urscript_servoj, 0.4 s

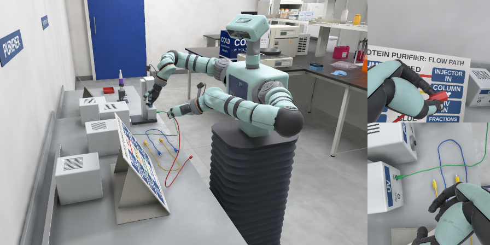R joints 86 63 -68 119 -139 104 4, 504 -157 1112, 77 35 -53, -31 -53 -79, 16, tips 14 19 91, 14 59 91, 5 36 62. L joints 61 83 -50 136 -143 49 -71, 447 127 1149, 16 -81 -57, -97 -22 4, 3, tips 14 -29 105, 13 -50 105, 6 -38 54. Torso joints 299. Base. Camera 747 1184 1582, -29 -87 -39, -95 31 1
servoj([1.5082, 1.1049, -1.1810, 2.0737, -2.4344, 1.8153, 0.0620]) # right
rq_move(204) # right
set_thumb([0.014, 0.019, 0.091]) # right
set_index([0.014, 0.059, 0.091]) # right
set_middle([0.005, 0.036, 0.062]) # right
servoj([1.0641, 1.4449, -0.8683, 2.3790, -2.4908, 0.8630, -1.2382]) # left
rq_move(247) # left
set_thumb([0.014, -0.029, 0.105]) # left
set_index([0.013, -0.050, 0.105]) # left
set_middle([0.006, -0.038, 0.054]) # left
set_torso([0.299])
set_base([0.000, 0.000, 0.0000])

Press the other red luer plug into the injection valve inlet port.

servoj([1.5066, 1.1069, -1.1803, 2.0736, -2.4335, 1.8137, 0.0611]) # right
rq_move(203) # right
set_index([0.014, 0.059, 0.092]) # right
servoj([1.0666, 1.4416, -0.8694, 2.3786, -2.4926, 0.8672, -1.2387]) # left
rq_move(255) # left
set_thumb([0.014, -0.035, 0.103]) # left
set_index([0.014, -0.044, 0.103]) # left
set_base([-0.009, 0.116, -0.0613])
